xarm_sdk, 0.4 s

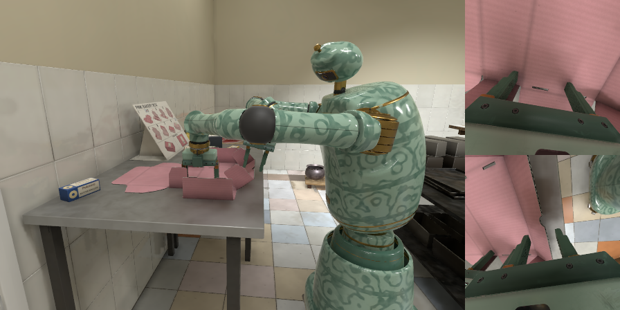R 448 36 861, 23 -1 -97, -97 0 -23, 50. L 625 113 815, 0 -8 -100, -100 -1 0, 94. Base. Camera 427 942 1131, 10 -96 -25, -99 -11 0
right.set_servo_cartesian([448.0, 36.4, 860.9, -166.8, -0.4, -89.9])
right.set_gripper_position(388)
left.set_servo_cartesian([625.4, 112.6, 815.4, -180.0, -4.9, -89.5])
left.set_gripper_position(730)
base.move(0.0, 0.0, 0.0)

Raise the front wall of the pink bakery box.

right.set_servo_cartesian([487.6, 35.5, 845.8, -175.0, 5.2, -89.3])
left.set_servo_cartesian([624.2, 113.2, 799.8, -180.7, -4.9, -90.0])
base.move(-0.2, -0.1, 0.0)
